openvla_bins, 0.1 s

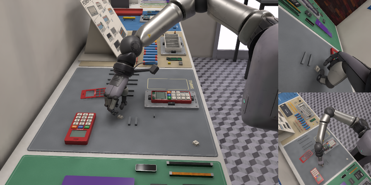R -63 59 799, 0 86 50, -52 43 -74, 6, tips 14 26 90, 15 53 92, 6 36 62, -8 34 55. Base. Camera 473, -1 -87 -50

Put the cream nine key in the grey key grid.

129 133 130 128 128 128 20 128 128 128 128 128 128 128 128 128 128 128 128 128 128 128
